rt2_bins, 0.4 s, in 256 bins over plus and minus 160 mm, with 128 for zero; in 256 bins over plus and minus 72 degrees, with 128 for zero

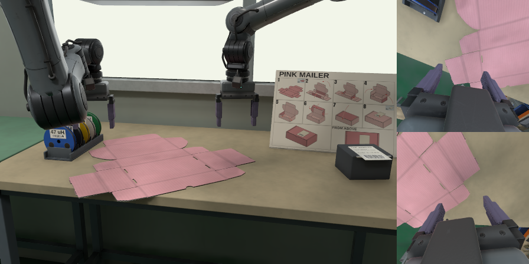R 449 -210 1003, 0 0 -100, 0 -100 0, 94. L 449 210 1002, 0 0 -100, 0 -100 0, 94. Base. Camera -611 -22 1285, 96 -7 -28, -7 -100 0

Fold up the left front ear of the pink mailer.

0 128 128 128 128 128 128 0 128 128 128 128 128 128 0 144 63 146
